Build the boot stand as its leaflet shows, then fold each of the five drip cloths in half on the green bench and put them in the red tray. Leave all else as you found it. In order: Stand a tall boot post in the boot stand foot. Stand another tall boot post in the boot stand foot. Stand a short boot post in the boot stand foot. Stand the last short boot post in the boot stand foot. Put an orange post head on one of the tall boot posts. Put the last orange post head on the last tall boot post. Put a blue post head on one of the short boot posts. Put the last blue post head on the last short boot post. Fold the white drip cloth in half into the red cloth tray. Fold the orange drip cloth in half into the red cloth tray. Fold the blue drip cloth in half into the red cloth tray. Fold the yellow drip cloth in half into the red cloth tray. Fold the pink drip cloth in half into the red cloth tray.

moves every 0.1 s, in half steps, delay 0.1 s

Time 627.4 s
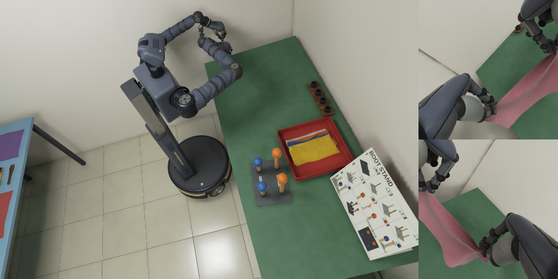C557 R466817597514599503592486538000t513537624i524545624m506550623r490543556l478542551e480777518 L459817641514599502401513507000t515463626i524451625m509450627r490457556l478458551e354798638

B507500477
L504500500 B510500469
R503500497 L505500498 B512500462
B514499455
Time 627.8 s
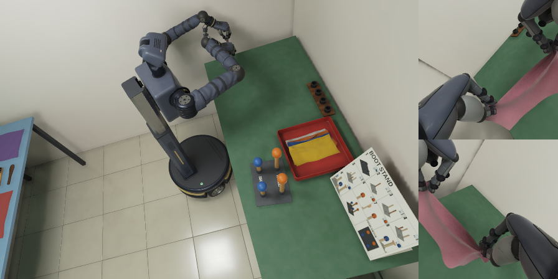C557 R474816593514599502594486532000t513537624i524545624m506550623r490543556l478542551e483777513 L469817636514599501402514513000t515463626i524451625m509450627r490457556l478458551e365798641

R503500499 B516499448
B519499442
B520499436
L503500499 B522499431
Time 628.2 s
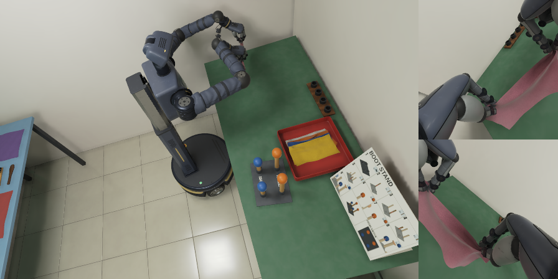C557 R489816581514599500597486520000t513537624i524545624m506550623r490543556l478542551e489777499 L491817625514599499404513525000t515463626i524451625m509450627r490457556l478458551e391798643

R501500496 B523498426
L501498496 B524498422
B525498420
B526498419
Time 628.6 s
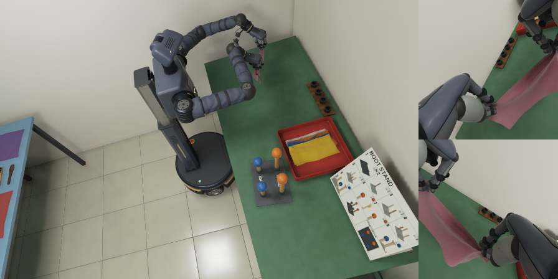C557 R515817555514599496599486496000t513537624i524545624m506550623r490543556l478542551e494777477 L526817597513599496413513548000t515463626i524451625m509450627r490457556l478458551e430798639

R498500499500502500500 B527498417
B527498416
B527498416
B526498417
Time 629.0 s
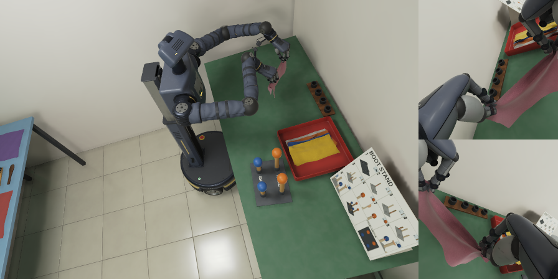C557 R531817527513599493596486474000t513537624i524545624m506550623r490543556l478542551e494777453 L552817566512599493425513565000t515463626i524451625m508450627r490457556l478458551e472798625

B525498420
B524498422
B524498425
B523498430
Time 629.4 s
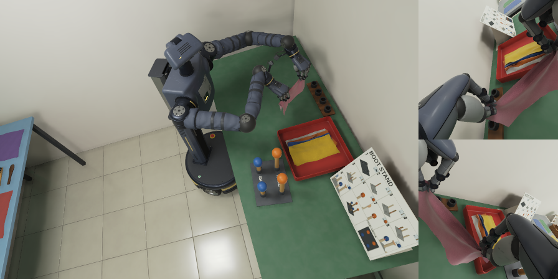C557 R542817488510599490585486449000t513537624i524545624m506550623r490543556l478542551e487777430 L573817519509599490446513583000t515463626i524451625m508450627r490457556l478458551e508798602

B521498435
B519498441
L497498503 B517499447
B514499454
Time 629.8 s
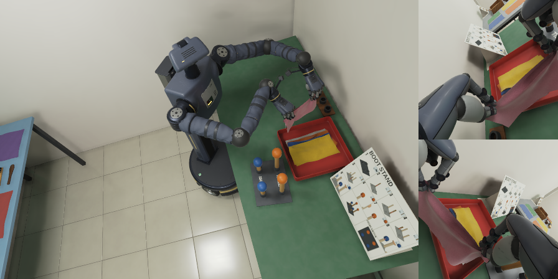C557 R544817461508599489574486435000t513537624i524545624m506550623r490543556l478542551e478777412 L580817487508599489461513591000t515463626i524451625m508450627r490457556l478458551e533798577

R499498504 B512499460
B510499467
L499500502 B508499475
B505499483
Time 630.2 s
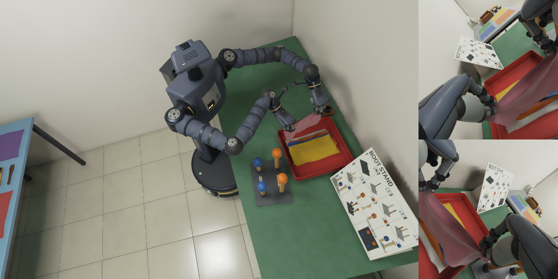C557 R542817440507599488564486425000t513537624i524545624m506550623r490543556l478542551e471777402 L581817460506599488475513596000t515463626i524451625m508450627r490457556l478458551e545798559

R500498504500498500500 L500498506 B503499491
R500498504
hold
L500500500
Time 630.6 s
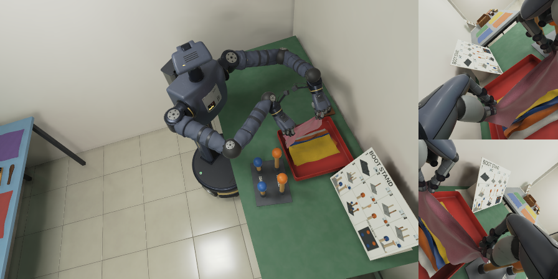C557 R541817435506599488563486423000t513537624i524545624m506550623r490543556l478542551e469777400 L580817455506599488478513597000t515463626i524451625m508450627r490457556l478458551e548798555

hold
hold
hold
hold
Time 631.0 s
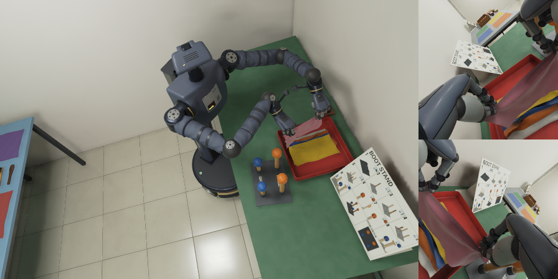C557 R541817435506599487563486423000t513537624i524545624m506550623r490543556l478542551e469777400 L580817455506599488478513597000t515463626i524451625m508450627r490457556l478458551e548798555

B500500500
hold
hold
hold
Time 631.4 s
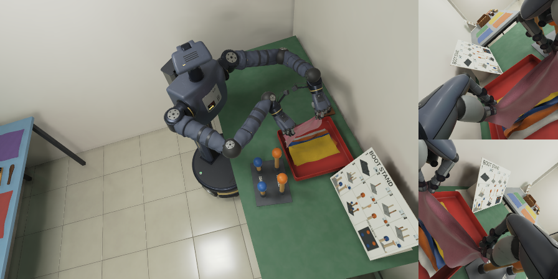C557 R541816436506599487562486423000t513537624i524545624m506550623r490543556l478542551e469777400 L580817455506599488478513597000t515463626i524451625m508450627r490457556l478458551e548798555

hold
hold
hold
hold
